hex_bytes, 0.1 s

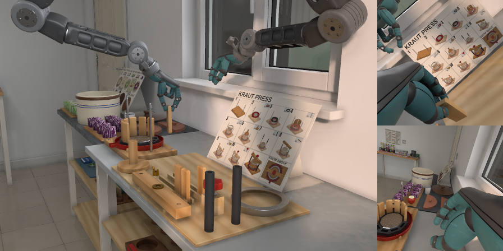R 99 154 1450, -45 89 5, -28 -20 94, 20, tips 15 29 124, 23 64 125, 6 64 126, -10 40 66. L -70 240 1332, 0 100 1, -94 0 -33, 7, tips 15 -35 124, 24 -57 126, 6 -58 125, -10 -43 56. Base. Camera 466, 0 22 97, 100 0 0

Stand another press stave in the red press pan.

800800800800800800CAF8008008008008008008008008008008008006D38027F47FF7FA827FFF800800800800800800800800800800800800800800800
